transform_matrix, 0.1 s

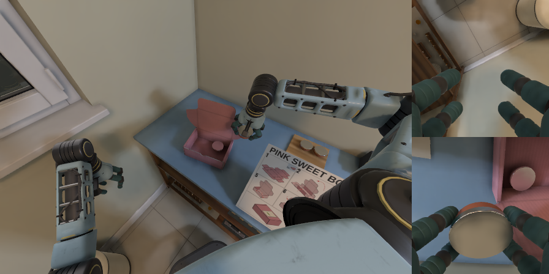R 420 -354 215, 18 -11 -98, 77 63 8, 40, tips 19 -28 131, 19 29 131, -19 29 131, -19 -26 131. L 492 185 104, 1 2 -100, 3 100 2, 37, tips 19 27 131, 19 -27 131, -19 -26 131, -19 27 131. Base. Head -26 50. Camera 122 -35 675, 57 -28 -77, -44 -90 0
right matrix: -0.607 0.773 0.182 0.420 0.770 0.629 -0.105 -0.354 -0.196 0.076 -0.978 0.215; gripper: 0.040; thumb: 0.019 -0.028 0.131; index: 0.019 0.029 0.131; middle: -0.019 0.029 0.131; ring: -0.019 -0.026 0.131
left matrix: -1.000 0.027 0.009 0.492 0.027 1.000 0.016 0.185 -0.009 0.016 -1.000 0.104; gripper: 0.037; thumb: 0.019 0.027 0.131; index: 0.019 -0.027 0.131; middle: -0.019 -0.026 0.131; ring: -0.019 0.027 0.131
base: 0.000 0.000 0.000
head: -0.451 0.879

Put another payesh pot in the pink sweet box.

right matrix: -0.619 0.763 0.187 0.476 0.762 0.641 -0.094 -0.310 -0.191 0.084 -0.978 0.182; gripper: 0.025; thumb: 0.019 -0.017 0.128; index: 0.019 0.013 0.126; middle: -0.019 0.013 0.126; ring: -0.019 -0.011 0.126
left matrix: -1.000 0.027 0.008 0.492 0.027 1.000 0.014 0.185 -0.008 0.014 -1.000 0.103; thumb: 0.019 0.027 0.130
